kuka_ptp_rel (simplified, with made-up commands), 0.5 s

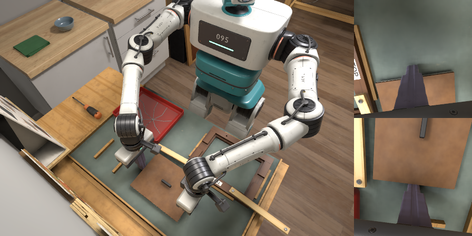R joints 93 -4 -103 35 -77 84 -52, 606 -31 27, 0 0 -100, 100 0 0, 0. L joints 97 22 -108 56 104 -81 -58, 605 199 27, 0 -1 -100, 100 1 0, 0. Torso joints 377. Base. Camera 800 295 798, -46 -37 -81, -59 80 -2

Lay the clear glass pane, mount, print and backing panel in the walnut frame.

R: PTP_REL {A1 3.02, A2 -0.13, A3 1.17, A4 -0.38, A5 0.96, A6 3.14, A7 -0.19}
R: GRIP(0.2)
L: PTP_REL {A1 2.60, A2 0.07, A3 1.71, A4 -0.26, A5 0.42, A6 -3.68, A7 -0.10}
